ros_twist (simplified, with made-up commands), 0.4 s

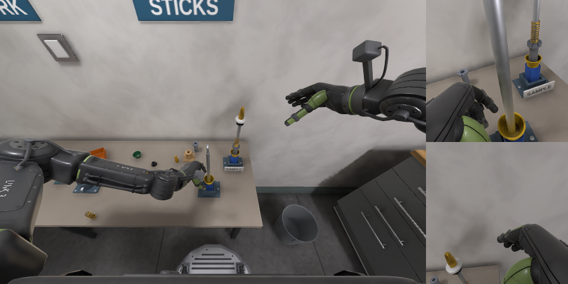R 461 -223 404, 23 63 -74, 94 -34 0, 96, tips 15 -12 123, 21 106 124, 4 106 125, -13 107 122, -28 104 102. L 399 35 103, 1 -46 -89, -100 0 -1, 38, tips 15 -10 124, 15 -83 125, 6 -43 74, -10 -41 65, -22 -39 59. Base. Head 0 49. Camera 101 -2 673, 66 0 -75, 0 -100 0

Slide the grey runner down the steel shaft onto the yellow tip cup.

right_twist: {linear: {x: 0.000, y: 0.001, z: 0.000}, angular: {x: 0.00, y: 0.00, z: 0.00}}
right_gripper: {position: 0.096}
right_thumb: {thumb_x: 0.000, thumb_y: 0.000, thumb_z: 0.000}
right_index: {index_x: 0.000, index_y: 0.000, index_z: 0.000}
right_middle: {middle_x: 0.000, middle_y: 0.000, middle_z: 0.000}
right_ring: {ring_x: 0.000, ring_y: 0.000, ring_z: 0.000}
right_little: {little_x: 0.000, little_y: 0.000, little_z: 0.000}
left_twist: {linear: {x: 0.102, y: 0.120, z: 0.023}, angular: {x: -0.05, y: 0.00, z: 0.18}}
left_gripper: {position: 0.030}
left_thumb: {thumb_x: 0.000, thumb_y: -0.016, thumb_z: 0.001}
left_index: {index_x: 0.000, index_y: 0.013, index_z: 0.000}
left_middle: {middle_x: 0.000, middle_y: 0.000, middle_z: 0.000}
left_ring: {ring_x: 0.000, ring_y: 0.000, ring_z: 0.000}
left_little: {little_x: 0.000, little_y: 0.000, little_z: 0.000}
cmd_vel: {linear: {x: 0.000, y: 0.000}, angular: {z: 0.000}}
head: {pan: 0.00, tilt: 0.00}
